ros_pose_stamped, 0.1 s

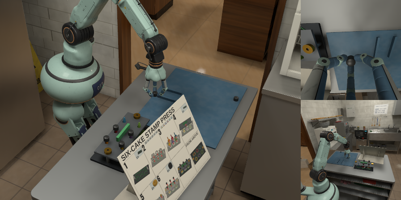R 449 -197 122, 1 1 -100, 65 76 1, 20, tips 0 -18 146, 16 9 145, -15 9 146. Base. Camera 859 -1611 1211, -23 76 -61, 95 30 2
pose: {position: {x: 0.4492, y: -0.1967, z: 0.1221}, orientation: {x: 0.347, y: 0.938, z: 0.006, w: 0.001}}
gripper: {position: 0.0199}
thumb: {thumb_x: 0.0000, thumb_y: -0.0183, thumb_z: 0.1458}
index: {index_x: 0.0159, index_y: 0.0088, index_z: 0.1455}
middle: {middle_x: -0.0152, middle_y: 0.0085, middle_z: 0.1458}
base: {forward: 0.0000, left: 0.0000, turn_left: 0.000}

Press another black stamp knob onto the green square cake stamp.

pose: {position: {x: 0.4441, y: -0.2504, z: 0.1284}, orientation: {x: 0.339, y: 0.941, z: 0.002, w: 0.002}}
gripper: {position: 0.0051}
thumb: {thumb_x: 0.0000, thumb_y: -0.0144, thumb_z: 0.1443}
index: {index_x: 0.0109, index_y: 0.0067, index_z: 0.1432}
middle: {middle_x: -0.0106, middle_y: 0.0061, middle_z: 0.1436}
